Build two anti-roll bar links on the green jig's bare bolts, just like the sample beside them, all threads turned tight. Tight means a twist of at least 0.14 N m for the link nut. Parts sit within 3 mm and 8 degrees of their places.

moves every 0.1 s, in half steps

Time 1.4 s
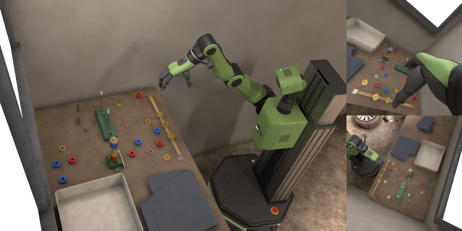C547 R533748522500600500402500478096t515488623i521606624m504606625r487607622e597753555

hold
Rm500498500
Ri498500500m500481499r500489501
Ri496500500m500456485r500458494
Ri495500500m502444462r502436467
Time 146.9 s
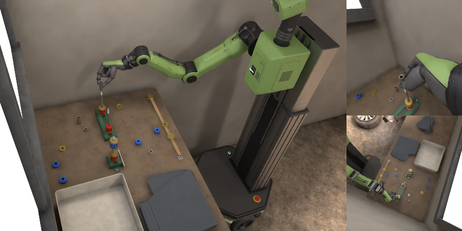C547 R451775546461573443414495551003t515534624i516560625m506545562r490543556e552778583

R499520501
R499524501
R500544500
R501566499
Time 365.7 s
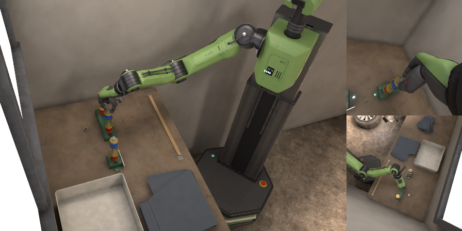C547 R462786517502600499408502539012t516528625i515565625m507546569r490542562e535758559

R501500496t499500500m500500502r500499502
Rr500499504
Rt499499500r500498504
R501500499501496501500t499498500i500502500m500500502
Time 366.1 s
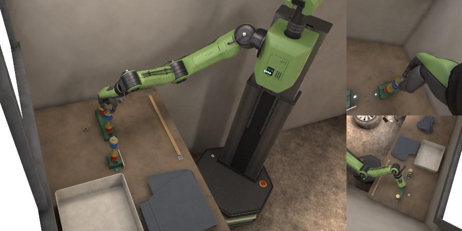C547 R463786517502600499408503539012t515528625i515566625m507545571r490540566e535758558

R501500499501492504500
R503498500501492504500t500498500m499499501
R501498501m499499501
hold
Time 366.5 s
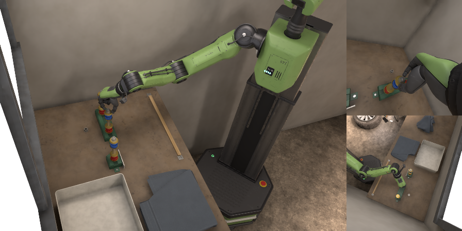C547 R463785517500600500406500535015t515526625i515567625m506545573r490540566e536759560

R500500500500500500500m500499501
hold
Rm500499501
Rt500501500i500499500
Rt500505500i500495500
hold
Rt500505500i500495500
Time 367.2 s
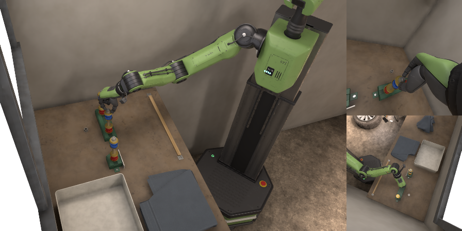C547 R463785517500600500406500535009t515530625i515564626m506543574r490540566e536759560

Rt500505500i501494500
Rt500504500i500499500
Rt500505500
Rt500502499i500494498
Rt500507498i501488497m500500498r500501498
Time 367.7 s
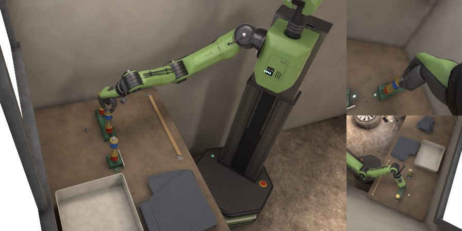C547 R463785517500600500406500535004t515534625i515563626m506543574r490540566e536759560

Rt501512496i503483495m500500497r500500497
Rt501514495i503483494m500500497
Rm500500497r500500497
Rm500500497r500500497
Ri502484495m500500497
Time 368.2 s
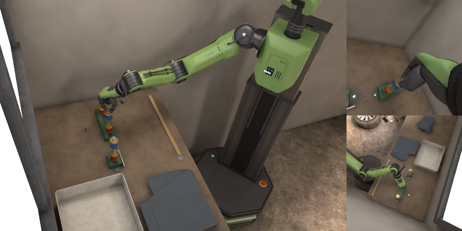C547 R463785517500600500406500535003t515535624i516561626m506544570r490540561e536759560

Rm500500497r500501497
hold
Rt502513496m500500497r500501497
hold
Rm500500497r500501498
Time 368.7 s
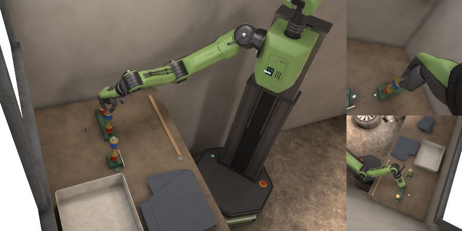C547 R463785517500600500406500535003t515535624i515561626m506544566r490541558e536759560

hold
Rm500501497r500501499
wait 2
Ri502488496m500500501r500500501
Rt500499499i500501499m500499503r500499502
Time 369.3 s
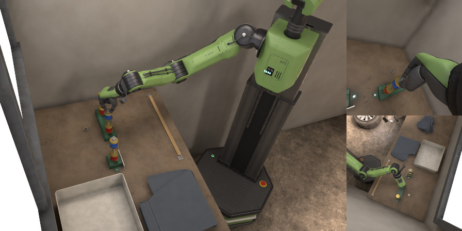C547 R463785517500600500406500535004t515535624i515561626m506545563r490542557e536759560

Rt499495500i500505500r500499503
Rt496496500i503504500m500500503
Rt491499500i508500500m500500503r500500502
Rt488504500i511496500r500500502
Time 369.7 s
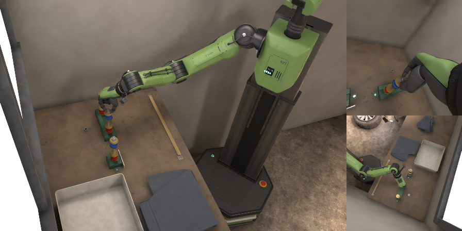C547 R463785517500600500406500535009t511531624i519565626m506544567r490541560e536759560

Rt489506500i510494500m500500502
Rt497508500i505493500
Rt506511499i498489498m500500501r500500501
Rt512514498i494485496m500500501
